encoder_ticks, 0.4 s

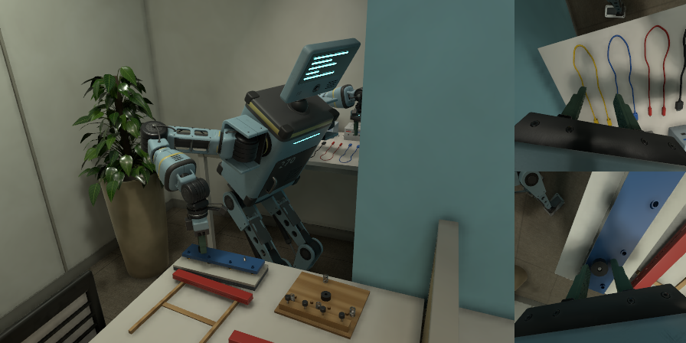R joints 103 134 -94 132 -92 68 -63, 163 -553 813, 1 0 -100, 87 -49 1, 38. L joints 125 145 -75 139 -79 104 -102, 114 521 931, -1 1 -100, -99 13 1, 50. Torso joints 338. Base. Camera 1120 -1198 1547, -67 64 -38, 71 71 -5
3222,3571,978,3547,1003,2819,1335,38,3471,3694,1197,3633,1149,3226,886,50,338,0,0,2048

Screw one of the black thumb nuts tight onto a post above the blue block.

3207,3568,984,3547,1006,2812,763,38,3471,3694,1197,3633,1149,3226,886,50,338,0,0,2048
